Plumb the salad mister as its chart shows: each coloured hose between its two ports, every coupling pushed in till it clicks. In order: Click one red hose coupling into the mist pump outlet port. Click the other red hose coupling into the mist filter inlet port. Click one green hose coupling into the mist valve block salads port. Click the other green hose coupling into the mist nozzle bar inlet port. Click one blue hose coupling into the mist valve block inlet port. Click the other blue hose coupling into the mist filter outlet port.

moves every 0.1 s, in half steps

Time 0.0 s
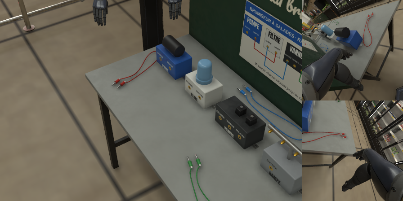C544 R416798738500600500495500400096t515488623i521606624m504606625r487607622l472604602e373794809 L512806760500600500505500600096t515512623i521394624m504394625r487393622l472396602e473800830

R502498501 L502500501
B500499501
B501496502
B502492505
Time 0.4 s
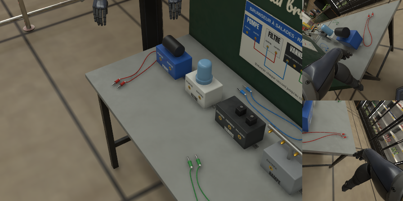C544 R415798738500600500495500400096t515488623i521606624m504606625r487607622l472604602e373793809 L511806760500600500504500600096t515512623i521394624m504394625r487393622l472396602e473800829

B503488507
B504485509
R499500502 L499498502 B506481512
B507477514
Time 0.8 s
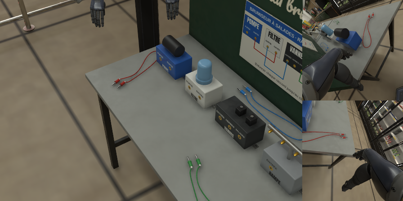C544 R412798734500600500499500400096t515488623i521606624m504606625r487607622l472604602e368794805 L507806759500600500501500600096t515512623i521394624m504394625r487393622l472396602e467800828

B507473516
B508470518
B509467521
B510463523
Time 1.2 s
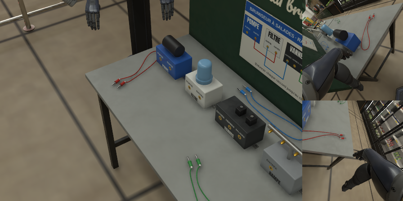C544 R406798729500600500504500400096t515488623i521606624m504606625r487607622l472604602e358794796 L500806758500600500496500600096t515512623i521394624m504394625r487393622l472396602e456800824

B512460524
B513457526
B513454528
B514452530
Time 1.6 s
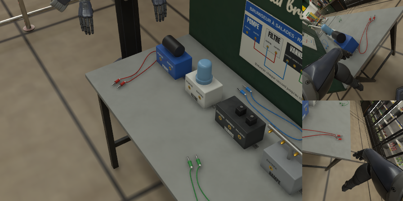C544 R397798717500600500513500401096t515488623i521606624m504606625r487607622l472604602e344794781 L488806755500600500487500599096t515512623i521394624m504394625r487393622l472396602e440800818

B515449531
B515446533
B516444534
B517443535
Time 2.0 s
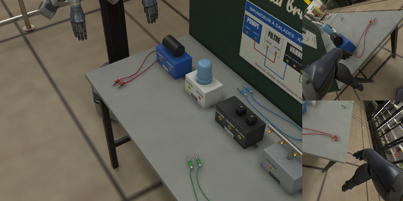C544 R388798703500600500523500403096t515488623i521606624m504606625r487607622l472604602e329794762 L474806751500600500477500597096t515512623i521394624m504394625r487393622l472396602e420800808

B518441537
B518439538
B519437539
B519436539
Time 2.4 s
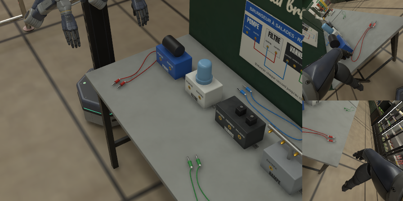C544 R381798689500600500533500406096t515488623i521606624m504606625r487607622l472604602e315794738 L462806745500600500467500594096t515512623i521394624m504394625r487393622l472396602e400800795

B519435540
B520434541
B521433541
B520433541
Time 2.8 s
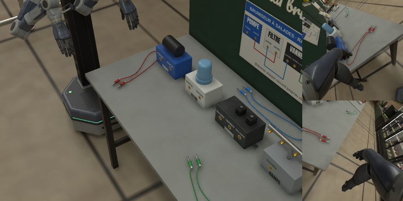C544 R373798670500600500544500410096t515488623i521606624m504606625r487607622l472604602e302794711 L447806736500600500455500590096t515512623i521394624m504394625r487393622l472396602e379800777

B520433541
B520433541
B520433541
B520433541
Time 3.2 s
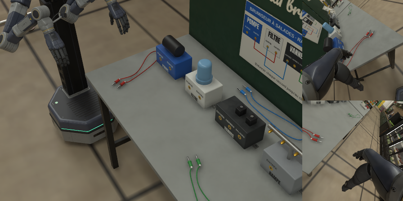C544 R368798647500600500557500418096t515488623i521606624m504606625r487607622l472604602e292794682 L431806723500600500443500582096t515512623i521394624m504394625r487393622l472396602e361800757

B520434541
B520435540
B519436539
B518437539
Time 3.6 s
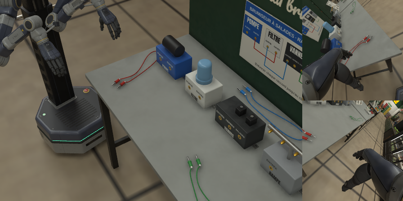C544 R366798628500600500566500425096t515488623i521606624m504606625r487607622l472604602e287794652 L420806710500600500433500575096t515512623i521394624m504394625r487393622l472396602e345800736

B518439538
B518441536
B517443535
B516445534
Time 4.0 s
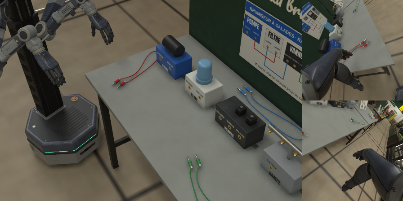C544 R367798610500600500574500433096t515488623i521606624m504606625r487607622l472604602e285793625 L411806698500600500425500567096t515512623i521394624m504394625r487393622l472396602e334800715

B516447533
B515449531
B514452530
B513454528
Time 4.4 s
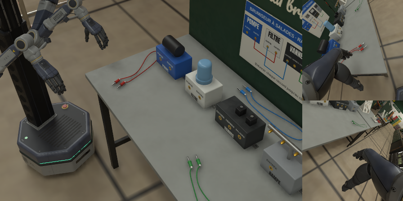C544 R369798596500600500580500440096t515488623i521606624m504606625r487607622l472604602e286793601 L405806688500600500420500560096t515512623i521394624m504394625r487393622l472396602e326800695

B512457526
B511461524
B510464522
B509467520
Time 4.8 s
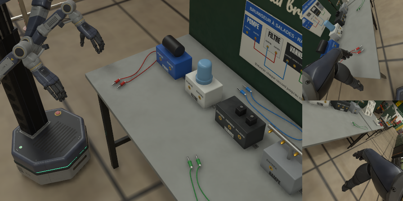C544 R371798583500600500584500446096t515488623i521606624m504606625r487607622l472604602e289793583 L400806677500600500415500553096t515512623i521394624m504394625r487393622l472396602e321800680

B508471518
B508474516
B507477514
B505481512
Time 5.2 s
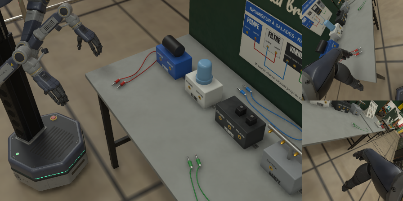C544 R373798577500600500587500450096t515488623i521606624m504606625r487607622l472604602e291793571 L398806672500600500413500550096t515512623i521394624m504394625r487393622l472396602e319800669

B503485509
B503489506
B502493504
hold
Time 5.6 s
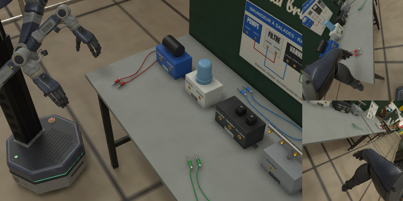C544 R374798573500600500588500452096t515488623i521606624m504606625r487607622l472604602e292793566 L397806669500600500412500548096t515512623i521394624m504394625r487393622l472396602e318800665

B501498502
B503495504
B506491507
B510486511
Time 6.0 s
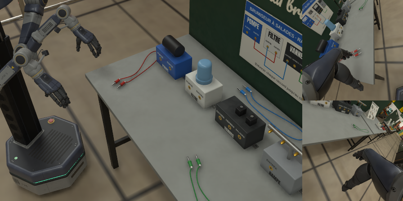C544 R376798572500600500589500453096t515488623i521606624m504606625r487607622l472604602e294794564 L397806668500600500411500546096t515512623i521394624m504394625r487393622l472396602e318800663

B513482514
B515478517
B518474520
B521470524
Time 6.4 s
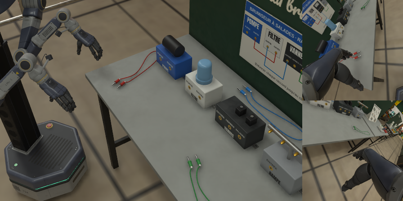C544 R384798564500600500591500459096t515488623i521606624m504606625r487607622l472604602e301794552 L399806661500600500409500541096t515512623i521394624m504394625r487393622l472396602e320800653

B524466527
B526462529
B529459532
B531457534
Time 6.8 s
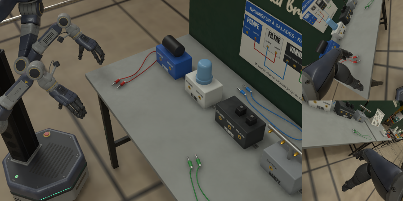C544 R397798552500600500594500467096t515488623i521606624m504606625r487607622l472604602e315794534 L404806651500600500405500532096t515512623i521394624m504394625r487393622l472396602e325800636

B533454536
B535451539
B537449541
B539447542
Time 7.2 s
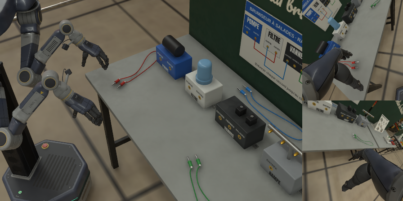C544 R416798540500600500598500479096t515488623i521606624m504606625r487607622l472604602e336794512 L411806638500600500402500521096t515512623i521394624m504394625r487393622l472396602e334800614

B540445543
B541444545
B542443546
B543442547
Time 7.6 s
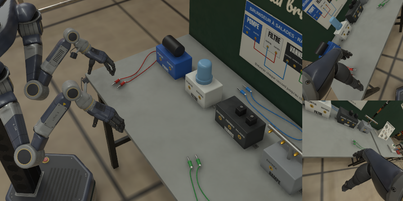C544 R440798528500600500600500493096t515488623i521606624m504606625r487607622l472604602e364794490 L421806624500600500400500507096t515512623i521394624m504394625r487393622l472396602e348800590

B543441547
B543441547
B543441547
B543441546
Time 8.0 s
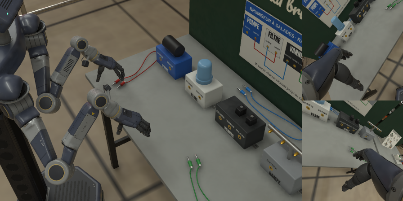C544 R466798519500600500600500507096t515488623i521606624m504606625r487607622l472604602e397794470 L433806612500600500400500492096t515512623i521394624m504394625r487393622l472396602e366800568

B542442546
B542443546
B541444544
B539446543
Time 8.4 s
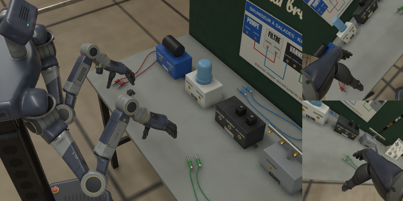C544 R489798515500600500598500519096t515488623i521606624m504606625r487607622l472604602e431793456 L445806602500600500402500480096t515512623i521394624m504394625r487393622l472396602e387800548

B537448542
B536450540
B535452537
B533455535
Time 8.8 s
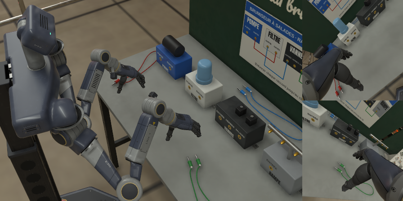C544 R515798513500600500594500533096t515488623i521606624m504606625r487607622l472604602e461793448 L459806594500600500406500467096t515512623i521394624m504394625r487393622l472396602e407800534

B530458533
B527461531
B525464528
B523468525
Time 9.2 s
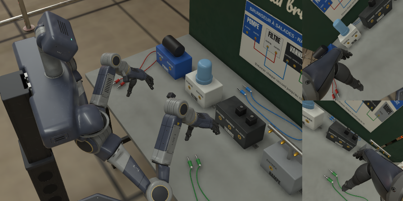C544 R532798514500600500591500541096t515488623i521606624m504606625r487607622l472604602e486793444 L469806590500600500409500458096t515512623i521394624m504394625r487393622l472396602e423800525

B520472522
B517476519
B514480516
B511484513
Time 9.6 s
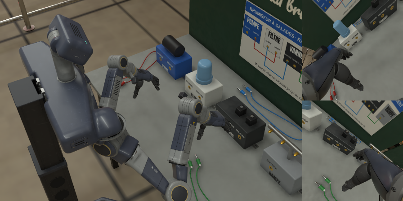C544 R543798516500600500589500546096t515488623i521606624m504606625r487607622l472604602e502793443 L476806588500600500411500453096t515512623i521394624m504394625r487393622l472396602e434800520

B508488510
B505492506
hold
hold
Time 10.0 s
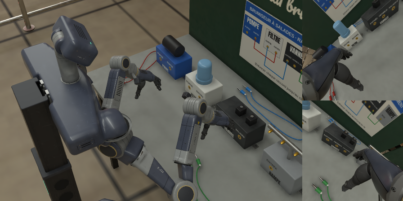C544 R546798516500600500588500548096t515488623i521606624m504606625r487607622l472604602e507793443 L477806587500600500412500452096t515512623i521394624m504394625r487393622l472396602e438800518

hold
hold
hold
hold
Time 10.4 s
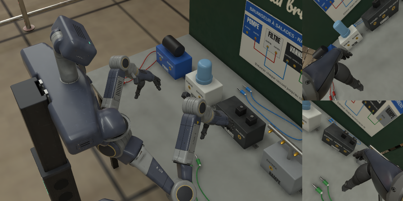C544 R545798516500600500588500548096t515488623i521606624m504606625r487607622l472604602e507794443 L477806587500600500412500452096t515512623i521394624m504394625r487393622l472396602e438800518

hold
hold
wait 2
Li501500500r500507501l500501500
Li502500500m501500500r500533498l502518507
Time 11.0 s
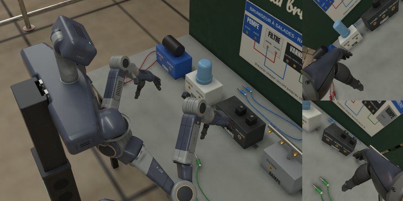C544 R545798516500600500588500548096t515488623i521606624m504606625r487607622l472604602e507794443 L477806587500600500412500452096t515512623i521394624m504394625r487393622l472396602e438800518

Lm502500500r502561474l505549500
Li502500500r502555453l507562474
Lr504531452l505544455
Lr502507473l503515461
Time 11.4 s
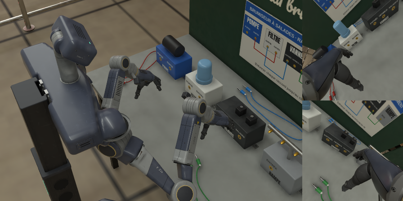C544 R545798516500600500588500548096t515488623i521606624m504606625r487607622l472604602e507794443 L477806587500600500412500452096t515512623i524395624m506394625r490459579l478461581e438800518

Ll501500480
Lr500500495
Lt500493501i500510501m500508500r500499495l501500496
L498496500t500488501i500515501m500512500l500500498
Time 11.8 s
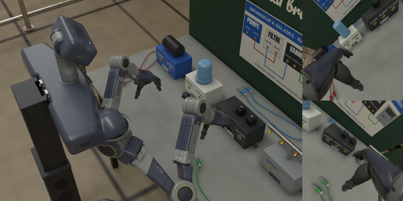C544 R545798516500600500588500548096t515488623i521606624m504606625r487607622l472604602e507794443 L477806587500600500412500452096t515511623i524397625m506395625r490460568l479461561e438800518

Lt500487501i500513500m500512500
Lt500487500i500511500m500512500
Lt500487500i500512500m500512500
Lt500487500i500513500m500512500
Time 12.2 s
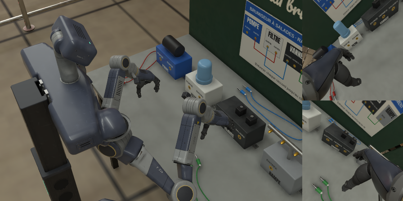C544 R545798516500600500588500548096t515488623i521606624m504606625r487607622l472604602e507794443 L477806587500600500412500452070t515496624i524413625m506410625r490459566l479461560e438799518

Lt500488500i500512500m500512500
Lt500489500i500512500m500512500
Lt500490500i500510500m500512500
L494498501t500491500i500505500m500510500
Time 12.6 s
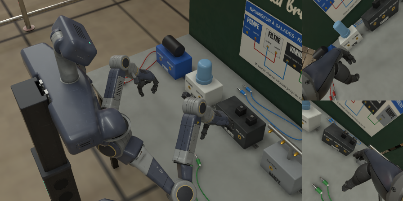C544 R545798516500600500588500548096t515488623i521606624m504606625r487607622l472604602e507794443 L477806587500600500412500452036t515480624i524431625m506427625r490459566l479461560e438799518

Lt500497500i500503500m500505500
Lt500497500m500503500
Li500502500
Lt501490498i499506499m500506498r500500498l500500498
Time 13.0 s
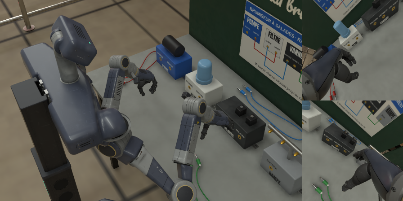C544 R545798516500600500588500548096t515488623i521606624m504606625r487607622l472604602e507794443 L477805587500600500412500452026t515474624i524434625m506433625r490459566l479461560e438799518

Lt500498500i500501500m500501500r500501500l501500500
Li500499500r500500501
L501496504500500498500l500500501
L505494505499502496500
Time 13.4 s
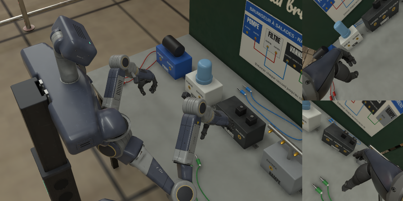C544 R545798516500600500588500548096t515488623i521606624m504606625r487607622l472604602e507794443 L477805587500600500412500452023t515472624i524434625m506434625r490460566l479461559e439799518

L512490507501502494500e511502512
L516486508501502494500e512506518
L519482512500502492500e515504521
L524480513502504489500e518504524
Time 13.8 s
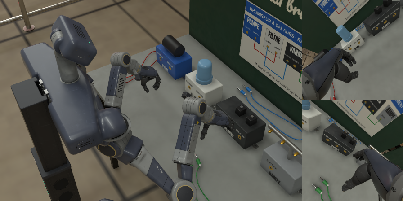C544 R545798516500600500588500548096t515488623i521606624m504606625r487607622l472604602e507793443 L482802589506600500411506454024t515473624i524434625m506434625r490460566l479461560e441800522

L526476516502504489500e523504527
L529472518501504487500e524504533
L530470522503506487500e524504540
L530468524503506487500e525504543
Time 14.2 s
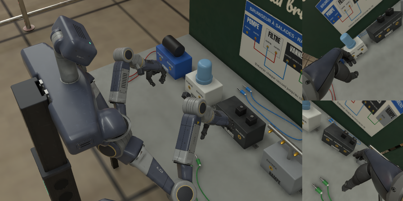C544 R545798516500600500588500548096t515488623i521606624m504606625r487607622l472604602e507794443 L488797593514599502411513457024t515473624i524434625m506434625r490460566l479461560e447800529

L531466526503508487500e526504547
L529464528505508486500e523506554
L528464530505508488500e520506559
L526464531505510488500e519506563
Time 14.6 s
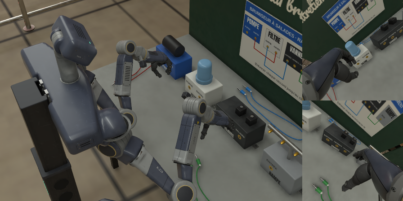C544 R545798516500600500588500548096t515488623i521606624m504606625r487607622l472604602e507794443 L497788600523597504410523464024t515473624i524434625m506434625r490460566l479461560e452801541

L522466532506510490500e514506567
L519470535506510492500e511506571
L515474536507512494500e505506575
L510480535508512498500e498506579
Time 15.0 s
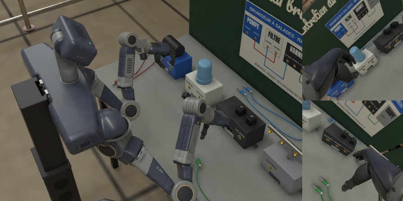C544 R545798516500600500588500548096t515488623i521606624m504606625r487607622l472604602e507794443 L501781608528596507408529474024t515473624i524434625m506434625r490460566l479461560e454802557

L506486535506512501500e492506580
L501492537505514503500e486504579
L495498538503514505500e480504581
L490504537504514509500e474504580
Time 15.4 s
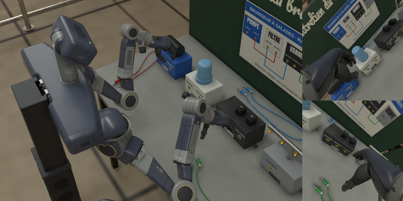C544 R545798516500600500588500548096t515488623i521606624m504606625r487607622l472604602e507794443 L502781616524597508405525484024t515473624i524434625m506434625r490460566l479461560e451803574

L488508536505516511500e468502580
L490508535509520510500e463498579
L491508533511526512500e458496576
L491510531513532511500e454490577
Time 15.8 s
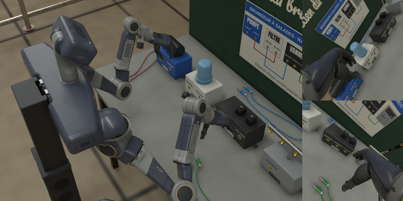C544 R545798516500600500588500548096t515488623i521606624m504606625r487607622l472604602e507794443 L500783624516598512401516503024t515473624i524434625m506434625r490460566l479461560e443803592

L490512529517536510500e450486576
L490516529517540512500e445484573
L487522530515540513500e442478569
L478530530511538514500e437478562
